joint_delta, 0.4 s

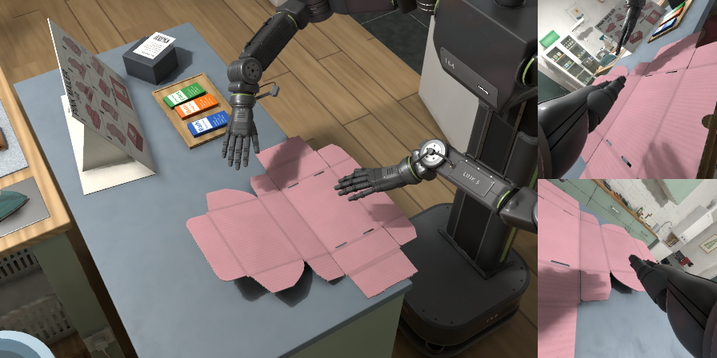R joints 69 52 -81 77 112 -40 -47, 611 -226 928, 12 16 -98, 59 79 20, 25, tips 46 87 63, 22 121 81, 4 129 86, -15 122 82, -33 103 72. L joints 68 49 -99 133 14 -56 72, 427 55 923, 20 -13 -97, -81 54 -23, 25, tips 46 -87 63, 22 -120 81, 4 -129 85, -15 -121 82, -33 -101 74. Torso joints 755. Base. Camera 1077 806 2089, -30 -59 -75, -87 50 -5

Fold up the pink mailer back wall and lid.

R441479548407558491382499t501500500i500500500m500500500r500500500l500501500 L373478491407331545561499t500500500i500500500m500501501r500500500l499498497 B500500500
